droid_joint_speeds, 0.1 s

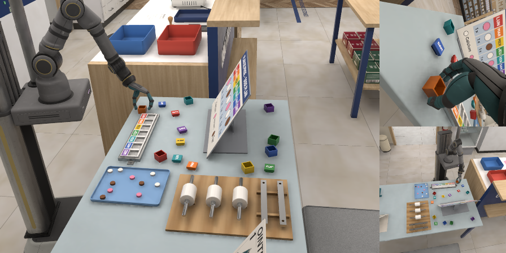R joints 3 26 16 135 -110 38 114, 427 -7 864, -5 -37 -93, 99 -14 0, 47, tips 13 10 105, 18 69 105, 4 70 105. Torso joints 582. Base. Camera 570 -1571 1682, 3 86 -51, 100 -7 -5

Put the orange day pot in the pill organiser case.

[0.00, 0.00, 0.00, 0.00, 0.00, 0.00, 0.00, 0.50, -0.001, 0.042, 0.000, 0.000, -0.040, 0.000, 0.000, -0.039, 0.000, 0.000, 0.000, 0.000, 0.00]
